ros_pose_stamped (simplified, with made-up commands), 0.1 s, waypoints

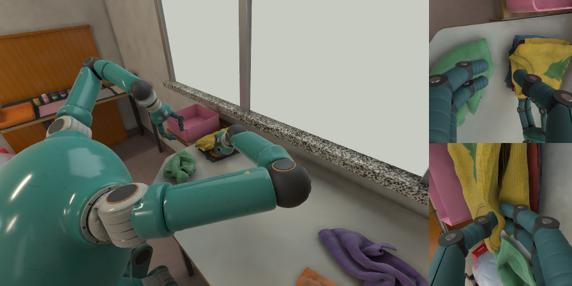R 554 -18 66, 26 71 -66, -23 -62 -75, 0, tips 0 -9 147, 12 6 148, -12 7 148. L 453 125 133, 41 -9 -91, 89 -18 42, 30, tips 0 24 145, 12 -23 147, -12 -23 147. Base. Camera 56 -584 598, 54 63 -56, 72 -68 -8
right_pose: {position: {x: 0.5544, y: -0.0177, z: 0.0658}, orientation: {x: -0.897, y: 0.162, z: -0.070, w: 0.406}}
right_gripper: {position: 0.0000}
right_thumb: {thumb_x: 0.0000, thumb_y: -0.0091, thumb_z: 0.1467}
right_index: {index_x: 0.0115, index_y: 0.0060, index_z: 0.1477}
right_middle: {middle_x: -0.0115, middle_y: 0.0069, middle_z: 0.1478}
left_pose: {position: {x: 0.4529, y: 0.1255, z: 0.1332}, orientation: {x: 0.756, y: 0.617, z: 0.136, w: 0.169}}
left_gripper: {position: 0.0300}
left_thumb: {thumb_x: 0.0000, thumb_y: 0.0243, thumb_z: 0.1454}
left_index: {index_x: 0.0115, index_y: -0.0228, index_z: 0.1468}
left_middle: {middle_x: -0.0115, middle_y: -0.0228, middle_z: 0.1471}
base: {forward: 0.0000, left: 0.0000, turn_left: 0.000}

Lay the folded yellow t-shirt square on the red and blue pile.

right_pose: {position: {x: 0.5553, y: -0.0172, z: 0.0654}, orientation: {x: -0.899, y: 0.163, z: -0.068, w: 0.401}}
right_thumb: {thumb_x: 0.0000, thumb_y: 0.0154, thumb_z: 0.1332}
right_index: {index_x: 0.0115, index_y: -0.0120, index_z: 0.1382}
right_middle: {middle_x: -0.0115, middle_y: -0.0119, middle_z: 0.1380}
left_pose: {position: {x: 0.4540, y: 0.1252, z: 0.1333}, orientation: {x: 0.756, y: 0.617, z: 0.136, w: 0.171}}
left_gripper: {position: 0.0310}
left_thumb: {thumb_x: 0.0000, thumb_y: 0.0246, thumb_z: 0.1455}
left_index: {index_x: 0.0115, index_y: -0.0234, index_z: 0.1467}
left_middle: {middle_x: -0.0115, middle_y: -0.0227, middle_z: 0.1471}
base: {forward: 0.0003, left: 0.0001, turn_left: -0.001}
